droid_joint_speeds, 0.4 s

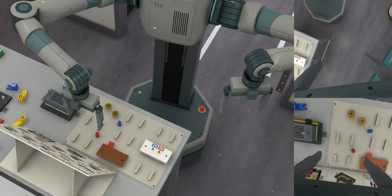R joints 100 40 -100 104 -83 85 -107, 596 -201 964, -1 0 -100, 17 99 0, 128. L joints 130 66 -110 124 111 -95 79, 449 361 1092, 0 0 -100, -39 92 0, 128. Torso joints 678. Base. Camera 1325 264 2279, -56 -17 -81, -31 95 2

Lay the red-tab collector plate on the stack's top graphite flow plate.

[-0.13, -0.53, 0.03, -0.53, -0.03, -0.03, 0.00, 0.00, 0.00, 0.00, 0.00, 0.00, 0.00, 0.00, 0.00, 0.00, 0.000, 0.000, 0.000, 0.000]
